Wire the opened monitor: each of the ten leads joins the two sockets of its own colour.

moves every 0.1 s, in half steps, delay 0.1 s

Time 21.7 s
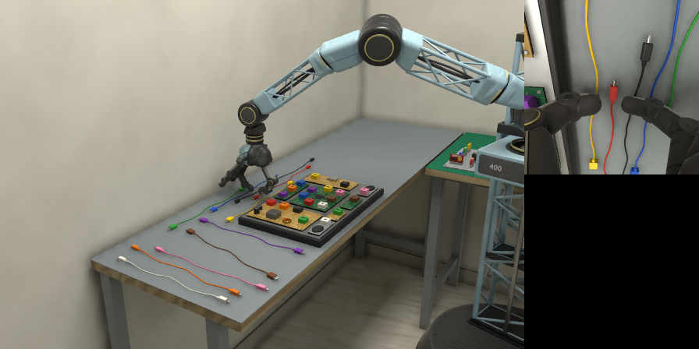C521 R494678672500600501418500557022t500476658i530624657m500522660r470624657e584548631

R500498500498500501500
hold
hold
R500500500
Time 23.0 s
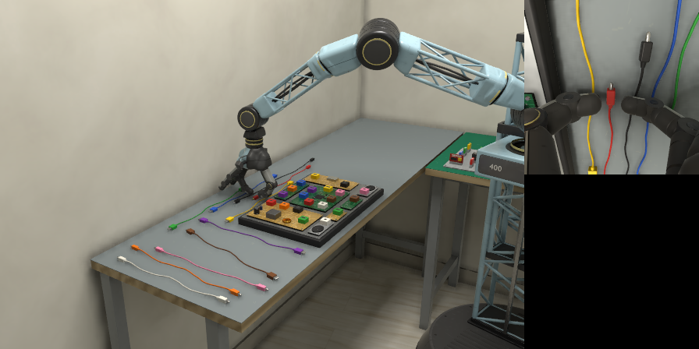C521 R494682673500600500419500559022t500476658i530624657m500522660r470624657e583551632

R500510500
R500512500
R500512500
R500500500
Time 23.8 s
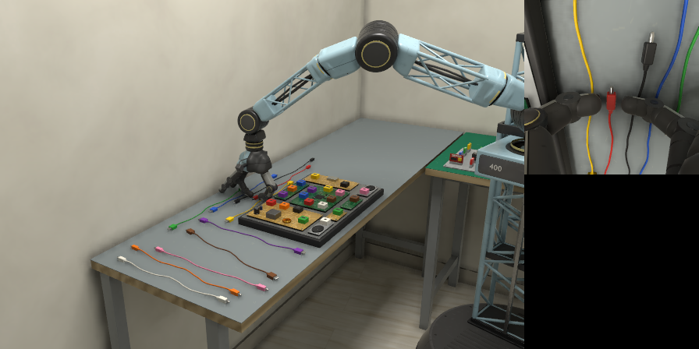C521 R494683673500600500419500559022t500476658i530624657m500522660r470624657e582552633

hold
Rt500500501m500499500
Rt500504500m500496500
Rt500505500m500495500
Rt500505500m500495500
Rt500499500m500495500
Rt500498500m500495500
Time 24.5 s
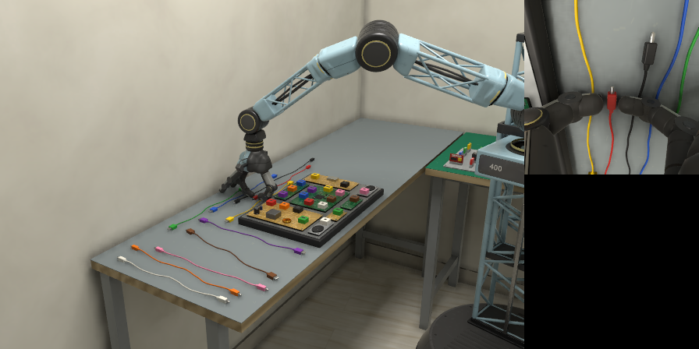C521 R494683673500600500419501558014t500479658i530624657m500517660r470624657e582552632

Rm500495500
Rm500495500
Rm500495500
Rm500495500
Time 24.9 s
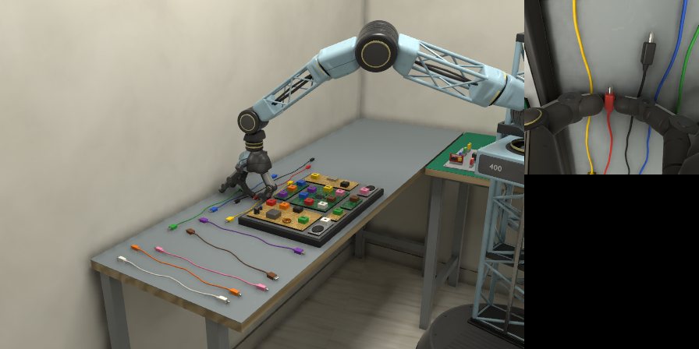C521 R494684674500600500419500559011t500478658i530624657m500512660r470624657e582552633

Rt500502500m500499500
Rt500504499i500497502m500497498r500497502
Rt500506498i500493506m500494496r500493506
R500502500i500493506r500493506
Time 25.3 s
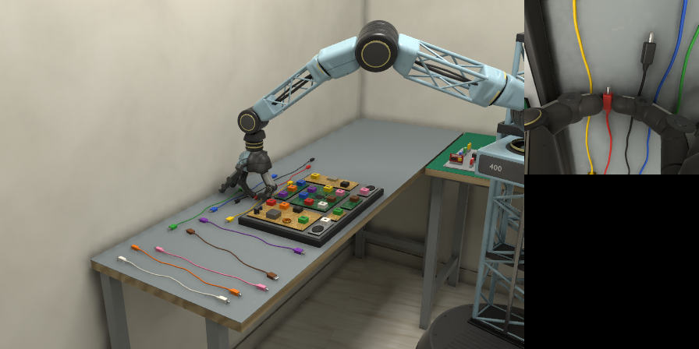C521 R494684673500600500419500559007t500479658i530623658m500509660r470623658e582552632

Ri500492506m500494497r500492506
Ri500492506r500492506
Ri500492506r500492506
R502502499500500500500t500505499i500492505r500492505
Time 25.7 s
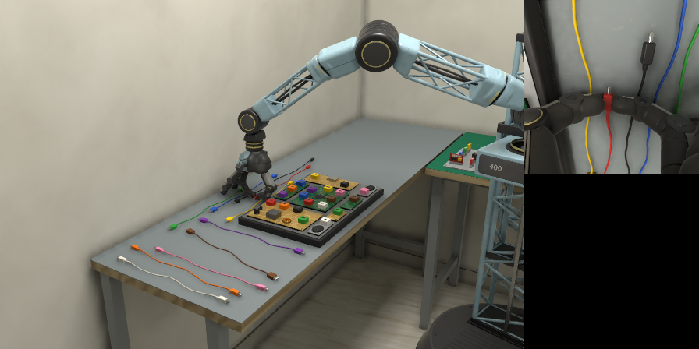C521 R494684674500600500419500559006t500480657i530616663m500509660r470617663e582552632

Ri500492505r500492505
Ri500492505r500492505
Ri500492505r500492505
Ri500502498r500502498
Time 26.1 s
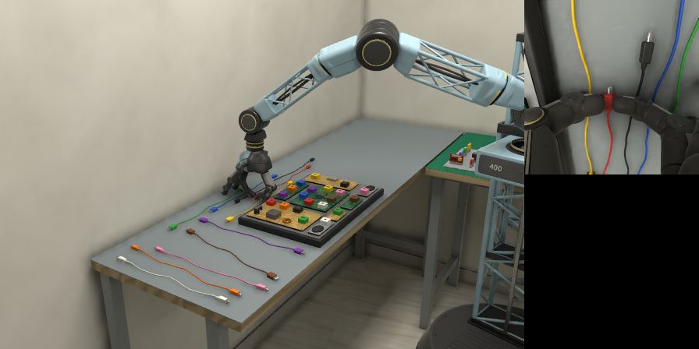C521 R493683674499600501419498558006t500480658i530612667m500510661r470612666e582551632

Ri500504497m500494497r500504497
hold
Ri500504497r500504497
Ri500504497r500504497
Ri500504497r500504497
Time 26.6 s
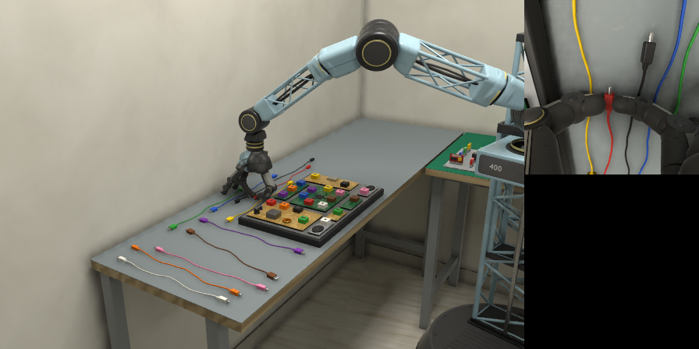C521 R494683674499600500419499558006t500481658i530615664m500510661r470616664e582551632

Ri500504497m500495497r500504497
hold
hold
hold
R500494500i500505496r500505496
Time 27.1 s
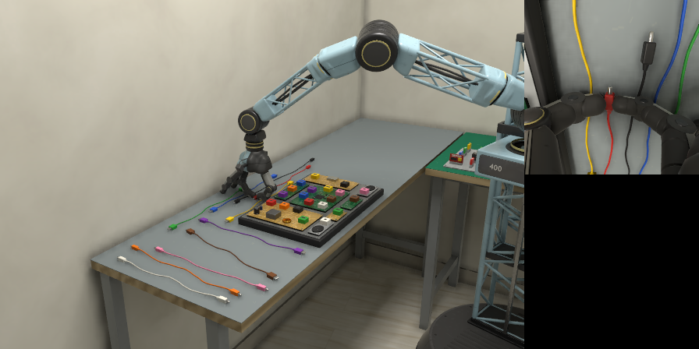C521 R494684674500600500419500558006t500481658i530620660m500510660r470621660e582551632

R503488501500502500500
R510476505500512500500
R523464511500524500500
R540456524500542500500r500501499
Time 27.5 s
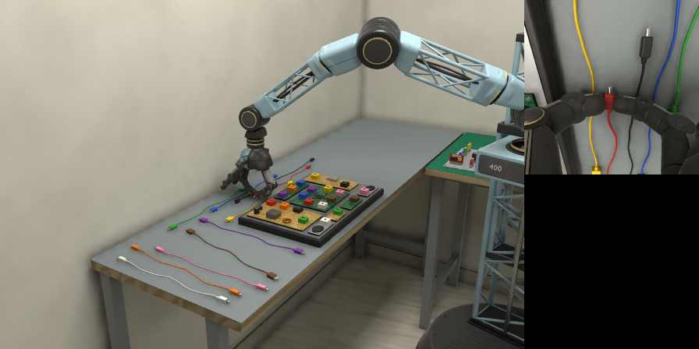C521 R496679675500600500424500565006t500481658i530625657m500511660r470625656e584547632

R553456537500560500500
R561466547499574498500
R563476553499580498500
R561488559499584498500
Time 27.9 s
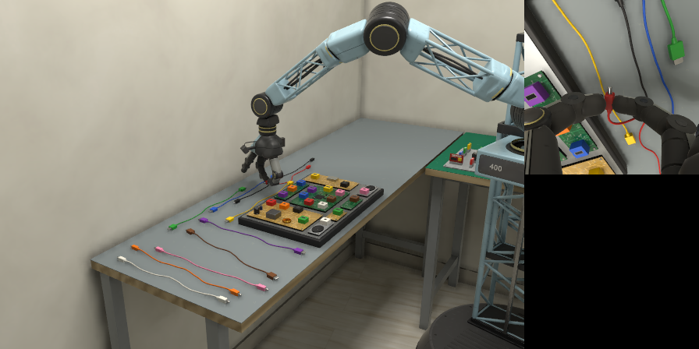C521 R508672684500600500466500594006t500481658i530625656m500511660r470626656e588538630

R559494562500584500500
R558498563500584500500
R559498562500584500500
R563498561499584498500
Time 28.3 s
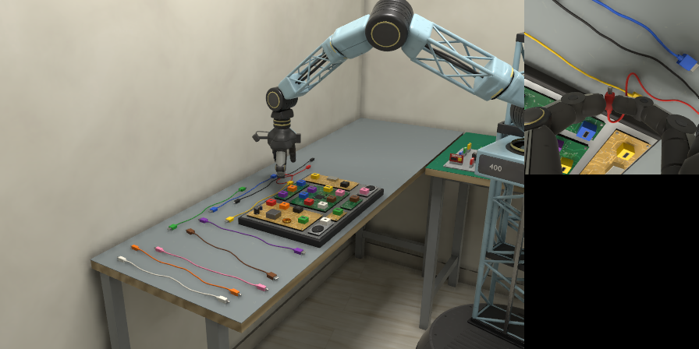C521 R519671696500600500521500598006t500481658i530625656m500511660r470626655e589537630

R563498559499584498500
R564498556500584500500
R563498554500582500500
R561500553500578500500
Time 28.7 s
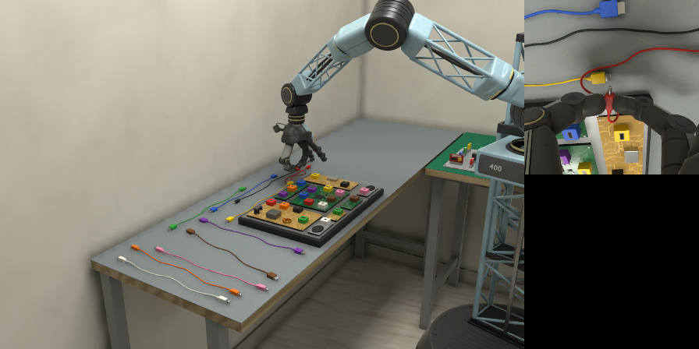C521 R534670710500600500579501561006t500481658i530625656m500511660r470626655e590536632

R557506548499574498500
R547512537499558498500e489518499
R532516525502540499500e489518499
R518518511502522499500
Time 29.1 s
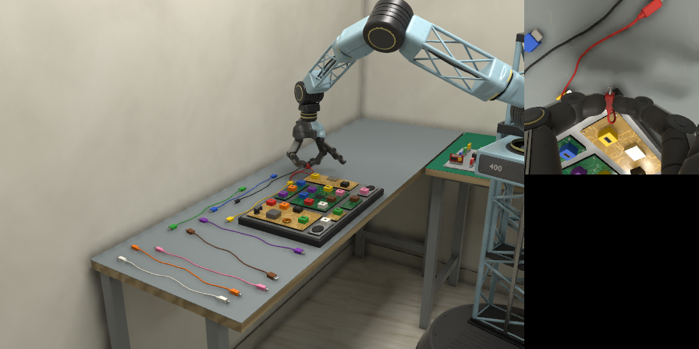C521 R543672718500600500598500522006t500481658i530625656m500511660r470626655e589539633

R509514501500510500500
R502508499
hold
R500500500
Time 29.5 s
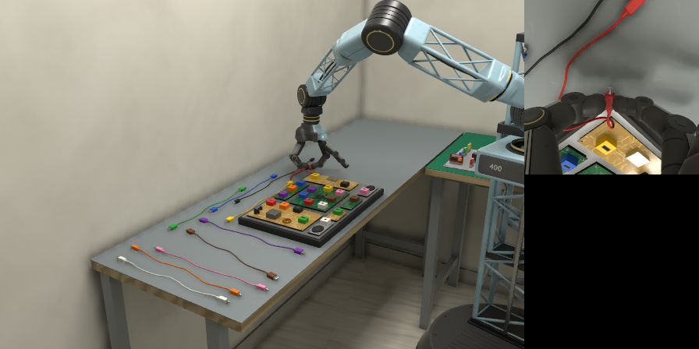C521 R544674718500600499599500517006t500481658i530625656m500511660r470626655e588540634

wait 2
R500504500502500499500
R500508500504500499500
R500514500510500499500
R502518499519500500500
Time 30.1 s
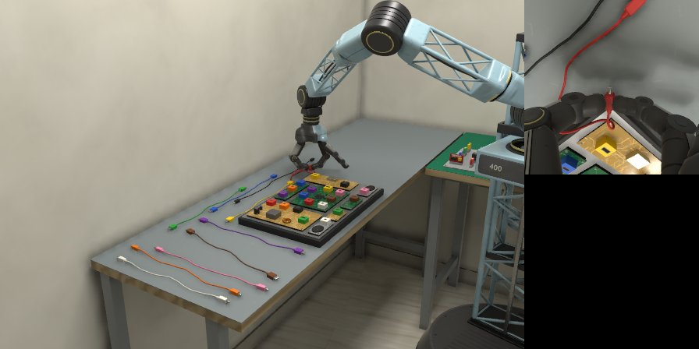C521 R544675719500600501599500517006t500481658i530625656m500511660r470626655e588540633

R501520497531500498500
R501518496542502498500
R500518494544502498500
R501516496540502499500
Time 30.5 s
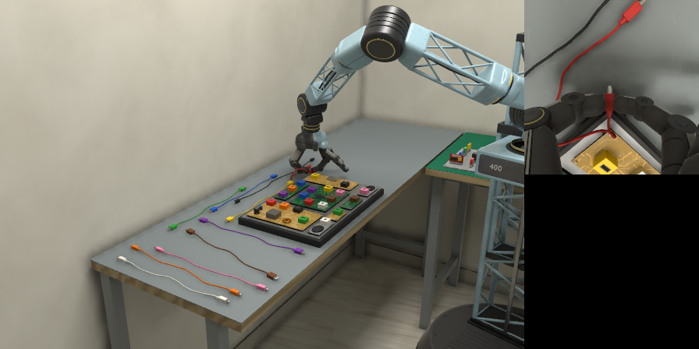C521 R545679719501598520599496516006t500481658i530625656m500511661r470626655e585543620

R501510497532502500500
R499506498521502499500
R499502498512500498500
hold
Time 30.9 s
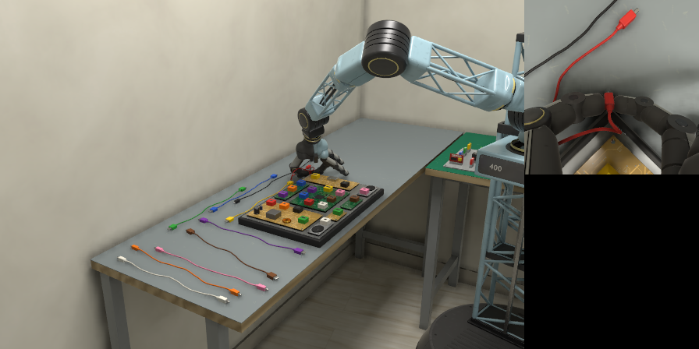C521 R545681719502591542599492513006t500481658i530625656m500511661r470626655e582552603

hold
Rt500505498i500499501m500493496r500498502
R501498502499500503500t500513493i500494505m500480487r500494505
R500494506496500501500t500521487i500493506m500469476r500493506
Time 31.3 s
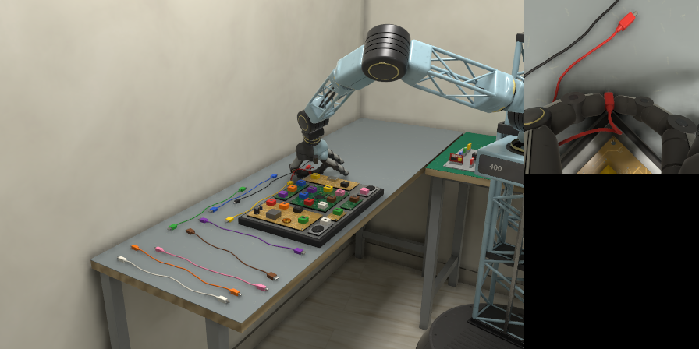C521 R545681719502590543599491514006t500481658i530625657m500511660r470625656e582552603

R498486513492500501500t500523485i500493506m500466472r500493506
R495480523481498500500i500492506r500492506
R495472534466498501500i500492506r500492506
R495468542454498503500i500492506r500492506e514474620
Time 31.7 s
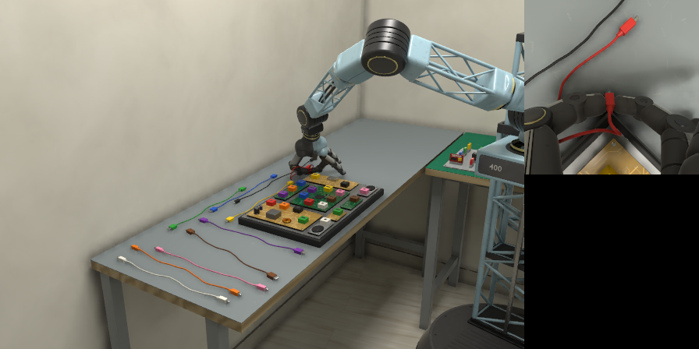C521 R544679721501593537599493515004t500483657i530617663m500510660r470618663e583548609

R496468537450498502500i500492505r500492505e507500614
R496476525458498502500i500492505r500492505e507508595
R498484518471498502500i500492505r500492505e508504571
R501492508484500503500i500492505r500492505
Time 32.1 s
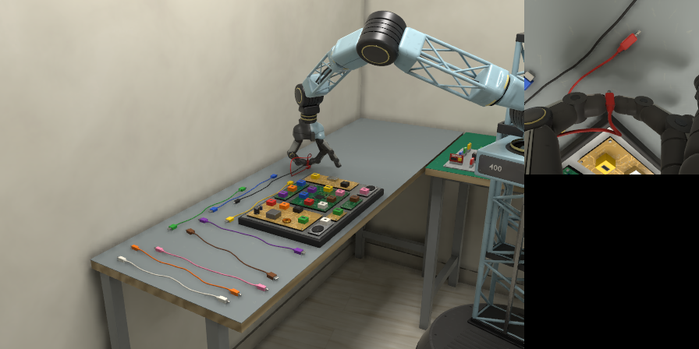C521 R543673728500600504599499517004t500483657i530606671m500510660r470607670e585547634

R501496502494500502500i500493504r500492504
hold
Rr500495502
Ri500498500r500496502
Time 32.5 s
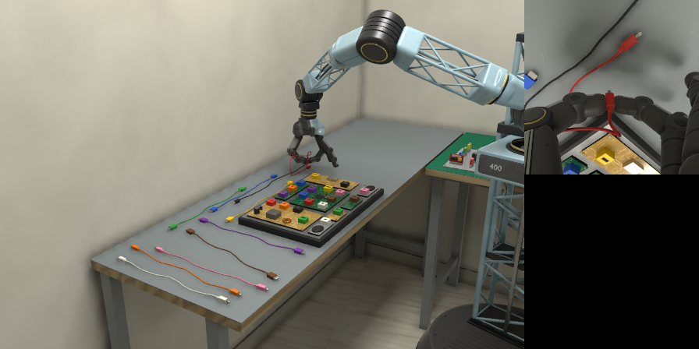C521 R543672729500600500598500517004t500483657i530599675m500510660r470598675e585546636

Ri500513492r500513493
R500500500i500521487r500521487
Ri500521486r500521487
Ri500518486r500519486
Rr500512490
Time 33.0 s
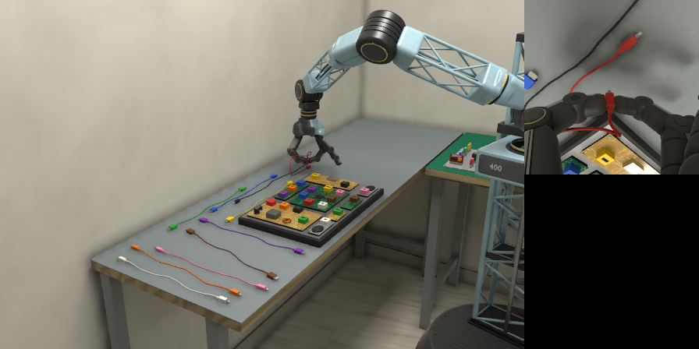C521 R543672729499600500598500517004t500483657i530617663m500510660r470616664e585546636

hold
Rr500502498
Rr500504496
hold
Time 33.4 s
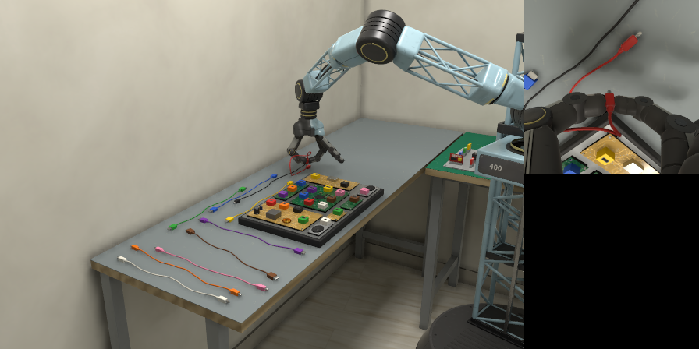C521 R543672729499600500598500517004t500483657i530626656m500510660r470623659e585546636

hold
R501484502
R501464504
R501432510
R503404516
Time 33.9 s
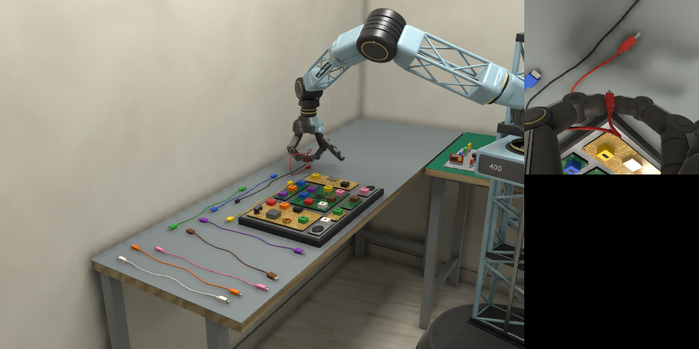C521 R543667729500600500598500517004t500483657i530626656m500510660r470623658e587542636

R505378521499502498500
R507366527
R509362537e530458513
R509364544e529466522
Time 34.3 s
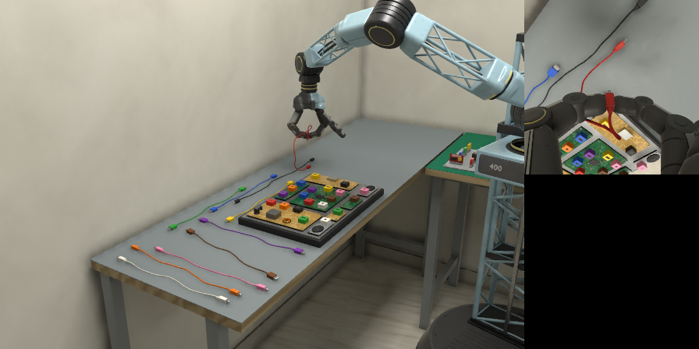C521 R543645733500600500599500517004t500483657i530626655m500510660r470623658e592534636

R509372545e525472529
R509384544
R507408533
R506430523
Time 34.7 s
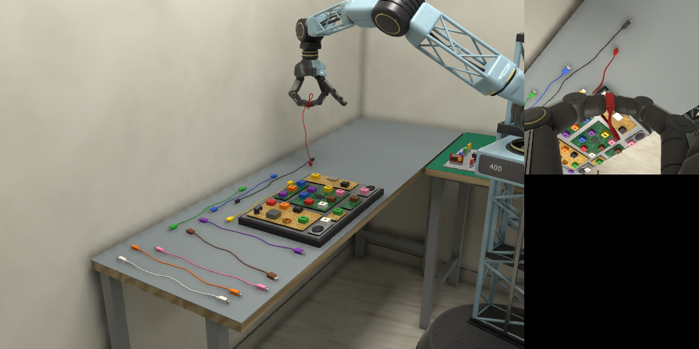C521 R545618742500600500599500517004t500483657i530626655m500510660r470623658e597527641

R502454512
R501474504
hold
hold
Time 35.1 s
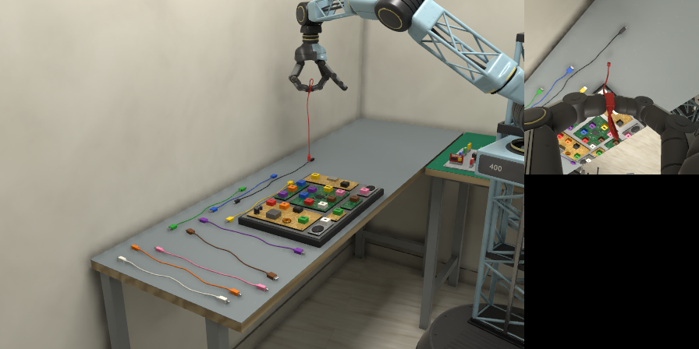C521 R546607746500600500599500517004t500483657i530626655m500510660r470623658e600525644

R500500500
hold
hold
R499494496
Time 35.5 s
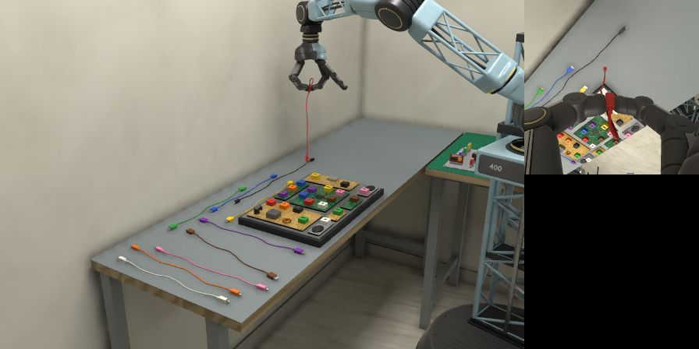C521 R546607746500600500599500517004t500483657i530626655m500510660r470623658e600525644

R498486494
R499472490
R497464484
R493458473
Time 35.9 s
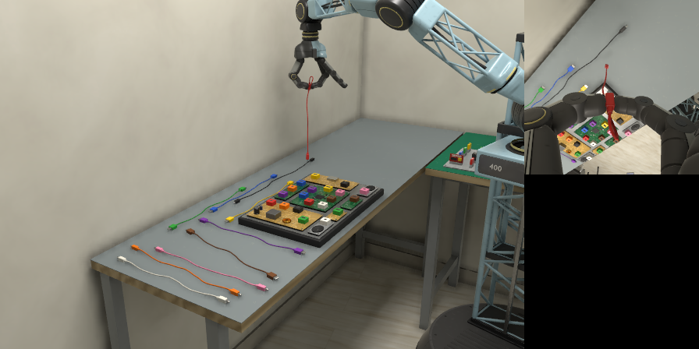C521 R545603744500600500599500517004t500483657i530626655m500510660r470623658e601523643

R488458464
R483458451
R482456441
R476456426
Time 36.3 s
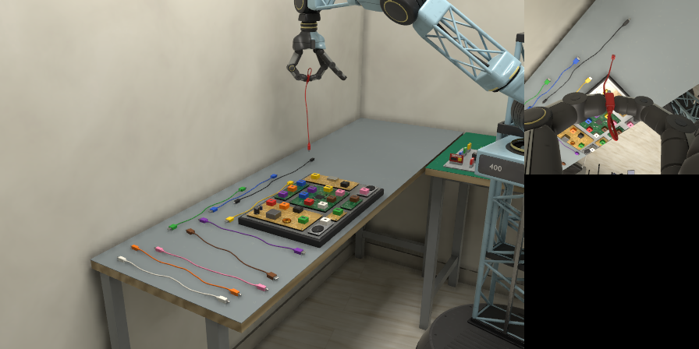C521 R543595737500600500599500517004t500483657i530626655m500510660r470623658e603519638

R473458414
R468460401e510478431
R464462390e513480426
R460470378e514482423
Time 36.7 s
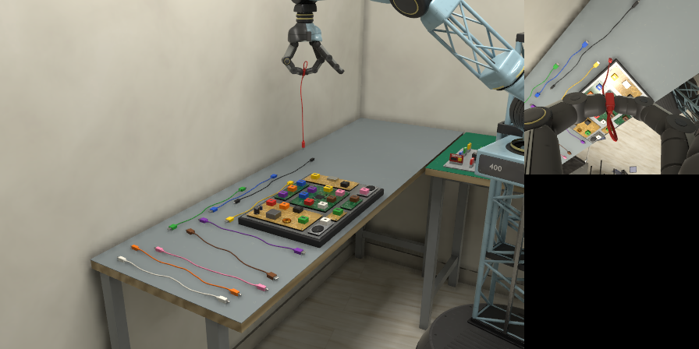C521 R537586720500600500599500517004t500483657i530626655m500510660r470623658e606514625

R460482372
R456490367
R454498361
R454500359
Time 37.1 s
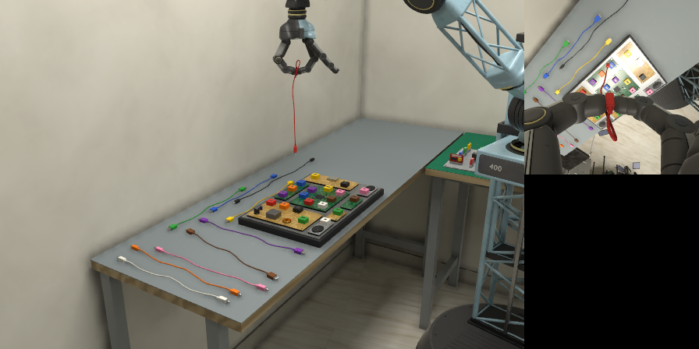C521 R528581689500600501599500516004t500483657i530626655m500510660r470623658e610510605

R454500361
R456500361e510506431
R456500361e509510434
R454500359e506512439
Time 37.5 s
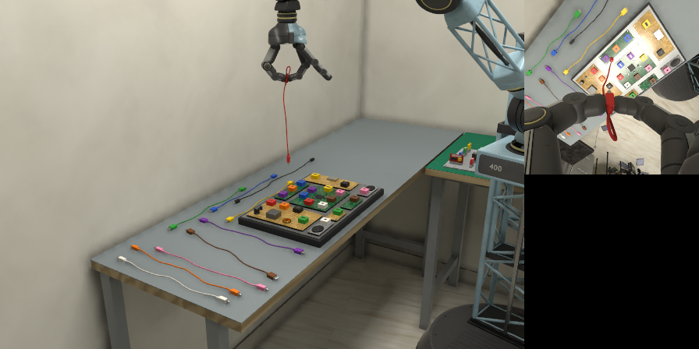C521 R519582659500600501599500516004t500483657i530626655m500510660r470623658e613510590

R454500361e504514444
R454500361498500501500e501518447
R454502361
R456510365
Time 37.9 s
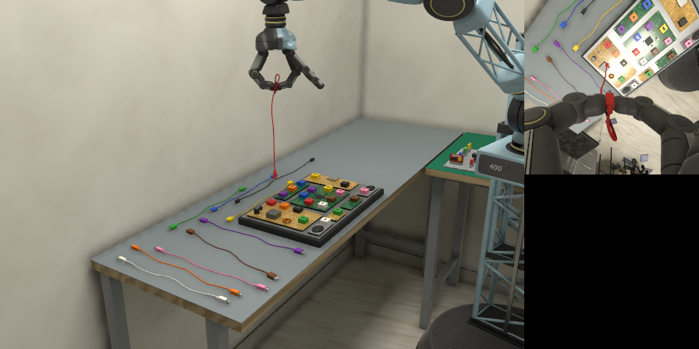C521 R509582629500600501599500516004t500483657i530626655m500510660r470623658e614514578

R457518369
R458526373
R462532382
R465542393
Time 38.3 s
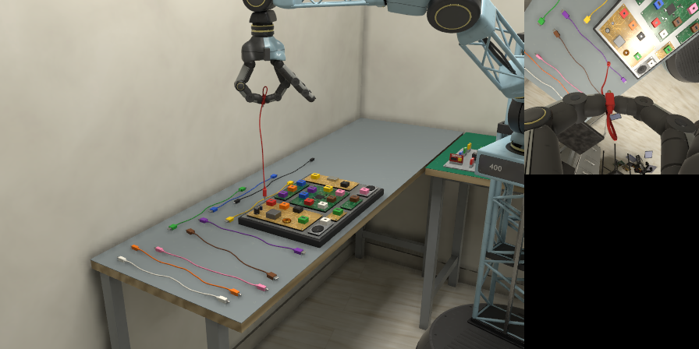C521 R501585605500600501599500516004t500483657i530626655m500510660r470623658e612519571

R470550407
R478556425e488538466
R487558443
R496562465
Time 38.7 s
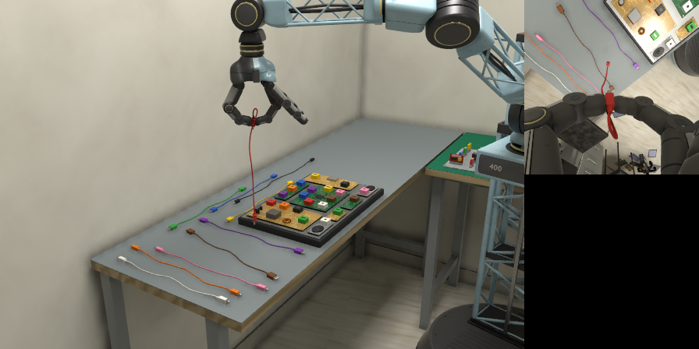C521 R495595584501600501599499516004t500483657i530626655m500510660r470623658e609527564

R506564487
R518562509
R526560527
R536556549
